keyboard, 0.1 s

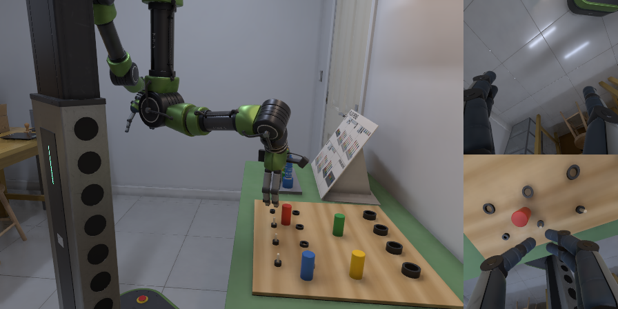R 120 342 818, 0 100 0, -34 0 -94, 14, tips 0 -16 145, 12 15 147, -12 15 147. L -491 335 1744, 0 100 0, -70 0 -71, 126, tips 0 75 145, 12 -74 147, -12 -74 147. Base. Camera 433, 1 26 97, 100 -2 0

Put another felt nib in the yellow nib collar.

R> f9 x3 thumb 0 -1 0 middle 0 1 0
